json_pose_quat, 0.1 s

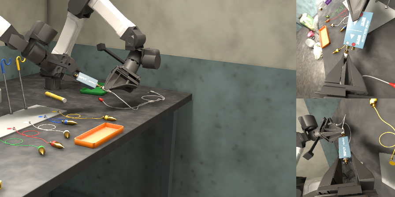R 332 78 123, 23 81 -54, -5 -54 -84, 30. L 399 140 87, 1 -79 -62, -71 43 -55, 10. Camera 1088 -1066 413, -39 89 -25, 91 41 6
{"right": {"position": [0.332, 0.078, 0.123], "rotation": [0.473, -0.873, 0.079, -0.089], "gripper": 0.030}, "left": {"position": [0.399, 0.140, 0.087], "rotation": [0.166, 0.350, -0.828, 0.405], "gripper": 0.010}}

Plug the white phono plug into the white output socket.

{"right": {"position": [0.332, 0.078, 0.122], "rotation": [0.472, -0.874, 0.079, -0.089], "gripper": 0.020}, "left": {"position": [0.397, 0.138, 0.088], "rotation": [0.166, 0.349, -0.828, 0.405], "gripper": 0.000}}
